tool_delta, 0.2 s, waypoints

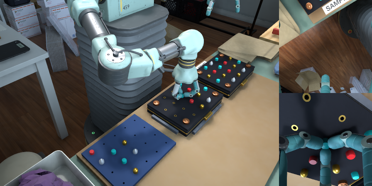R 173 592 686, 1 100 0, 69 -1 72, 10, tips 0 -13 131, 11 6 132, -12 7 132. L 354 357 1016, 0 100 0, -70 0 -72, 142, tips 0 82 147, 71 -41 147, -71 -41 147. Base. Camera 661, 0 64 76, 100 -1 0

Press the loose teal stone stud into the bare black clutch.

R499497493501501500490t500502499i496498498m504498498 L502500500500500500500 B500500500
